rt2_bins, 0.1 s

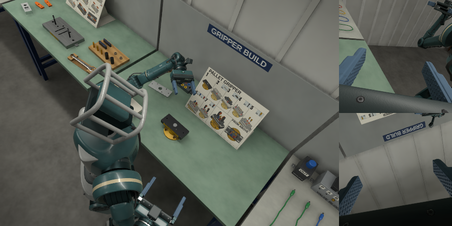R 217 -278 424, 67 74 -7, -73 67 8, 110. L 419 214 329, -3 -99 -12, -99 1 17, 88. Base. Camera 78 -508 1253, 21 54 -82, 97 -20 11

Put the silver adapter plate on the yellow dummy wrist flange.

0 128 128 128 128 128 128 0 125 147 117 137 127 138 60 128 128 128
